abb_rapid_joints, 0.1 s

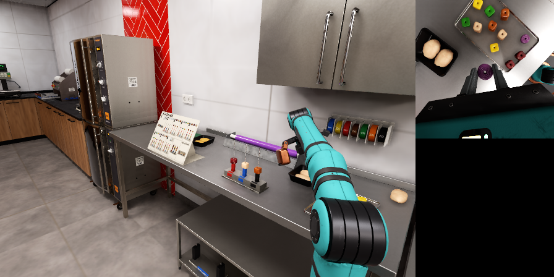R joints -47 -6 89 -22 91 -106, 498 343 185, 33 -18 -93, -48 -88 0, 33. Base. Camera -396 -180 602, 52 80 -31, 84 -55 1
MoveAbsJ [-46.6,-5.6,89.0,-21.5,90.7,-106.4], vmax, fine, tool0;
g_MoveTo 32.8;
Set_base [0.0,0.0,0.0];

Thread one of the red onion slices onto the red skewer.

MoveAbsJ [-53.6,-2.5,81.7,-19.8,90.7,-117.6], vmax, fine, tool0;
g_MoveTo 28.1;
Set_base [0.0,-0.1,0.0];
